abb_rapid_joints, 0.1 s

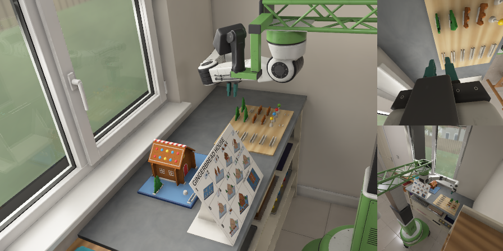R joints 5 74 89 76 -73 -98 8, 700 -357 193, 0 19 -98, -100 -1 0, 26. Torso joints 600. Base. Camera 37 1234 1052, 45 -73 -52, -88 -46 -11
MoveAbsJ [5.4,74.4,89.2,76.2,-73.3,-97.9,7.6], vmax, fine, tool0;
g_MoveTo 25.6;
Set_torso [600.2];
Set_base [0.0,0.0,0.0];

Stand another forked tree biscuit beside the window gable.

MoveAbsJ [11.6,71.7,89.8,67.6,-71.1,-94.2,9.2], vmax, fine, tool0;
Set_base [0.1,0.1,0.0];
